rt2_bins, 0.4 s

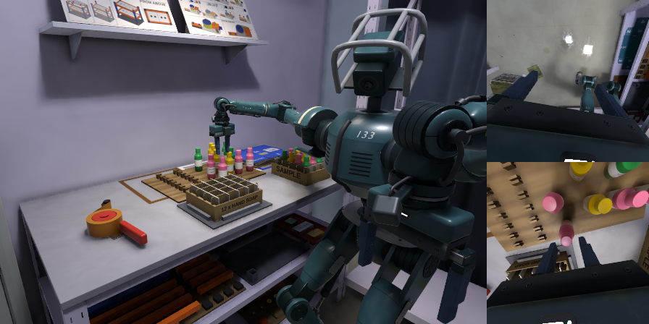R 256 -600 161, 0 0 -100, -97 -25 0, 42. L 426 406 239, 0 0 -100, 0 -100 0, 110. Base. Camera 774 610 512, -44 -85 -29, -89 46 0

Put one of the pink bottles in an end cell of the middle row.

0 129 128 117 128 128 128 159 128 128 128 128 128 128 0 128 128 128
